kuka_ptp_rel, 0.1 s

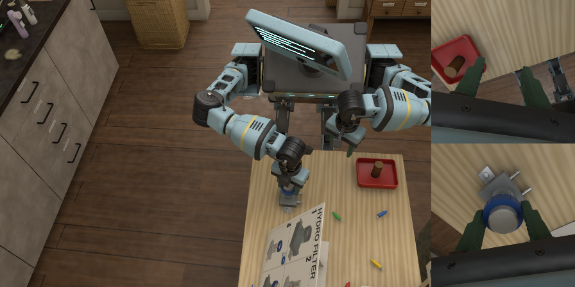R joints 150 19 -102 89 111 -86 92, 540 -59 77, 0 0 -100, 42 91 0, 51. L joints 150 30 -81 109 116 -102 49, 430 101 166, 0 1 -100, -57 -82 0, 52. Torso joints 240. Base. Camera 1196 -64 1235, -57 -19 -80, -16 98 -12

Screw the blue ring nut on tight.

R: PTP_REL {A1 0.23, A2 -0.09, A3 -0.36, A4 -0.13, A5 0.42, A6 0.20, A7 6.86}
R: GRIP(36.1)
